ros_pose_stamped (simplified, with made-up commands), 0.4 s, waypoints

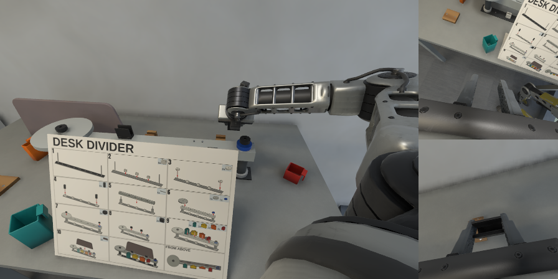R 477 -489 888, 46 -49 -74, -73 -69 0, 45. L 377 293 1065, 44 -37 -82, -65 -76 0, 38. Base. Head -40 38. Camera 106 -56 1250, 60 -51 -62, -64 -76 0
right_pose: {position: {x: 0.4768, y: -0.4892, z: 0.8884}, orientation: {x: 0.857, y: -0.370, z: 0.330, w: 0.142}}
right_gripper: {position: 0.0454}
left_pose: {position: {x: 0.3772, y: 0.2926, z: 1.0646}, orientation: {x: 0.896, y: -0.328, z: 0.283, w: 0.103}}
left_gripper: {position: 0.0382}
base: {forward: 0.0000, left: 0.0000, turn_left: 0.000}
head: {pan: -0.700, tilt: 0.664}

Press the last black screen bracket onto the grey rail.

right_pose: {position: {x: 0.4923, y: -0.3923, z: 0.9122}, orientation: {x: 0.859, y: -0.366, z: 0.330, w: 0.140}}
right_gripper: {position: 0.0366}
left_pose: {position: {x: 0.3772, y: 0.2927, z: 1.0645}, orientation: {x: 0.896, y: -0.327, z: 0.283, w: 0.104}}
